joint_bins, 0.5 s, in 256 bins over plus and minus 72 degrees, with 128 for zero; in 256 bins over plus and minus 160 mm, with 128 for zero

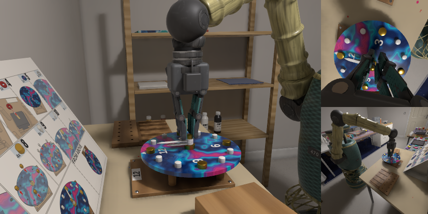R joints 154 -9 29 86 -6 -68 128, 708 113 101, -1 -1 -100, -100 10 1, 12. Torso joints 246. Camera 889 598 284, -23 -94 -25, -97 24 -2

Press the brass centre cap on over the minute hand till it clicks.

128 128 128 129 128 129 128 51 128
